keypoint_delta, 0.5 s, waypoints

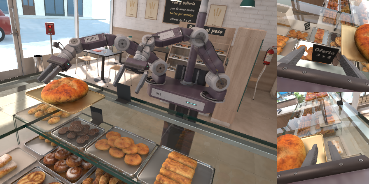R -428 358 860, -40 55 -74, -88 0 47, 33. L -24 332 807, -34 71 -62, -87 0 49, 110. Camera 400, 4 40 92, 99 -10 0

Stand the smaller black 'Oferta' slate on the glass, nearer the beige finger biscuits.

R485518476499496497499496497 L490523479498499502496501499
